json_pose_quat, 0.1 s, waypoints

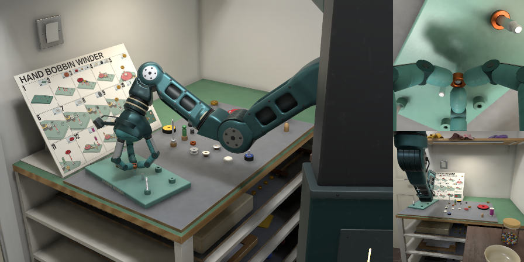R 199 507 47, -2 2 -100, 79 -62 -3, 14, tips 0 -16 135, 13 8 136, -12 7 135. Base. Camera -954 266 664, 91 6 -40, 6 -100 -2
{"arm": {"position": [0.199, 0.507, 0.047], "rotation": [0.014, -0.899, -0.437, 0.005], "gripper": 0.014, "thumb": [0.000, -0.016, 0.135], "index": [0.013, 0.008, 0.136], "middle": [-0.012, 0.007, 0.135]}, "base": [0.000, 0.000, 0.000]}

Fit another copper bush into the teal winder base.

{"arm": {"position": [0.200, 0.506, 0.042], "rotation": [0.013, -0.899, -0.437, 0.006], "gripper": 0.000, "thumb": [0.000, -0.013, 0.134], "index": [0.009, 0.003, 0.133], "middle": [-0.011, 0.004, 0.134]}}
